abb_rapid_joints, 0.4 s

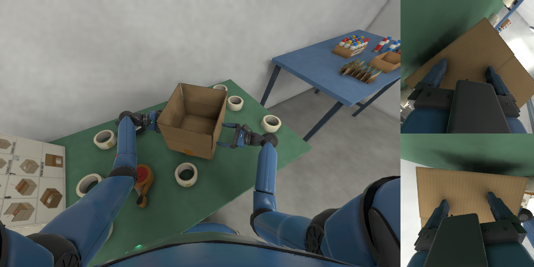R joints 18 6 103 68 -85 90, 558 -151 107, 48 82 -32, -86 36 -37, 94. L joints 10 36 59 72 -95 34, 657 106 109, 11 -94 -32, 54 -22 82, 94. Torso joints 581. Base. Camera 104 -5 719, 61 -5 -79, -7 -100 0
T_ROB_R: MoveAbsJ [17.6,6.5,102.7,68.3,-84.8,89.5], vmax, fine, tool0;
T_ROB_R: g_MoveTo 94.0;
T_ROB_L: MoveAbsJ [10.2,35.9,58.6,71.5,-95.0,33.7], vmax, fine, tool0;
T_ROB_L: g_MoveTo 93.8;
Set_torso [580.6];
Set_base [0.0,0.0,0.0];

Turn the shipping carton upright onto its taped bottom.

T_ROB_R: MoveAbsJ [15.4,5.2,99.7,63.6,-83.2,96.3], vmax, fine, tool0;
T_ROB_L: MoveAbsJ [7.4,36.5,54.6,63.5,-92.7,37.9], vmax, fine, tool0;
